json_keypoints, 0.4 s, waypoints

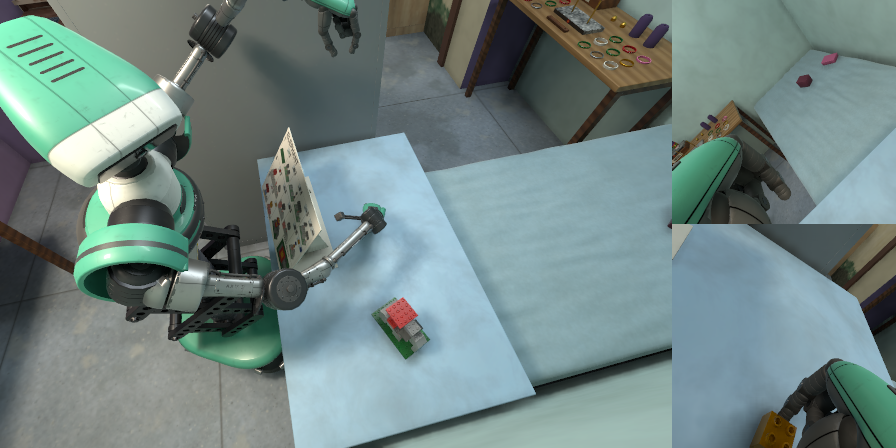R 609 5 740, 0 0 -100, 38 93 0, 14, tips 15 26 124, 15 67 125, 7 44 65, -10 41 57, -21 41 53. L 560 146 1301, 12 0 -99, -97 21 -11, 14, tips 15 -27 124, 15 -67 125, 7 -43 74, -10 -40 66, -21 -39 60. Base. Camera 379 -548 1697, 11 52 -85, 97 -24 -3
{"right": {"points": [608.8, 4.2, 860.3, 602.1, -11.1, 740.2, 615.0, 20.4, 740.3], "thumb": [14.9, 26.2, 124.1], "index": [15.3, 66.8, 124.9], "middle": [6.6, 43.6, 64.5], "ring": [-9.6, 41.1, 57.4], "little": [-21.5, 40.6, 52.6]}, "left": {"points": [546.5, 146.5, 1420.6, 544.0, 149.5, 1299.5, 576.8, 142.4, 1303.3], "thumb": [15.0, -26.6, 124.3], "index": [15.1, -67.1, 125.1], "middle": [6.5, -43.5, 73.7], "ring": [-9.7, -40.3, 66.1], "little": [-21.0, -38.9, 59.6]}, "base": [0.0, 0.0, 0.000]}

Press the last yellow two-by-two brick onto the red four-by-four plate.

{"right": {"points": [608.3, -22.0, 906.6, 603.6, -31.5, 786.6, 612.6, -13.0, 786.6], "thumb": [16.9, 48.4, 117.0], "index": [18.5, 45.7, 117.9], "middle": [6.6, 44.6, 62.8], "ring": [-10.1, 41.6, 56.7], "little": [-21.3, 41.1, 51.6]}, "left": {"points": [546.5, 146.4, 1420.6, 544.1, 149.4, 1299.5, 576.7, 142.4, 1303.3], "thumb": [15.1, -26.5, 124.3], "index": [15.0, -67.3, 125.1], "middle": [6.5, -43.6, 73.9], "ring": [-9.8, -40.6, 65.4], "little": [-21.2, -39.3, 59.2]}, "base": [0.0, -0.1, 0.000]}
